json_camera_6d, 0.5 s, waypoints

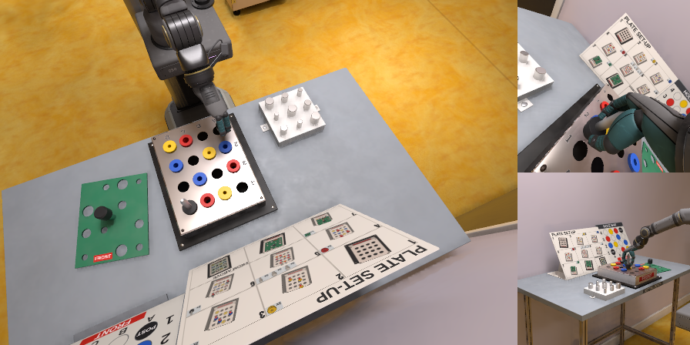R -93 -124 646, 2 38 92, 41 84 -35, 28, tips 13 19 104, 18 60 105, 3 59 105. Base. Camera 660, -1 -37 -93
{"arm": {"position": [-0.093, -0.124, 0.646], "rotation": [0.912, -0.384, 0.142, 0.409, 0.841, -0.355], "gripper": 0.028, "thumb": [0.013, 0.019, 0.104], "index": [0.018, 0.060, 0.105], "middle": [0.003, 0.059, 0.105]}, "base": [0.000, 0.000, 0.000]}

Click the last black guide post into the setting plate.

{"arm": {"position": [-0.110, -0.129, 0.654], "rotation": [0.922, -0.363, 0.133, 0.386, 0.852, -0.355], "gripper": 0.013, "thumb": [0.015, 0.039, 0.098], "index": [0.017, 0.046, 0.101], "middle": [0.004, 0.053, 0.103]}, "base": [0.000, 0.000, 0.000]}
